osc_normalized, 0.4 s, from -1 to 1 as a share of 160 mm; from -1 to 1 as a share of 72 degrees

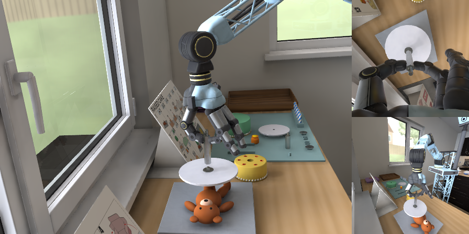R 696 554 985, -5 1 -100, -100 8 5, 12, tips 0 -20 157, 30 95 176, 0 15 160, -30 104 173. Camera 235 1447 1398, 51 -81 -31, -86 -51 -9

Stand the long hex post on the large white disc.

[0.002, 0.003, -0.026, -0.001, 0.007, 0.000, 1.00, 0.000, 0.000, 0.000, 0.000, 0.000, 0.000, 0.000, 0.000, 0.000, 0.000, 0.000, 0.000]
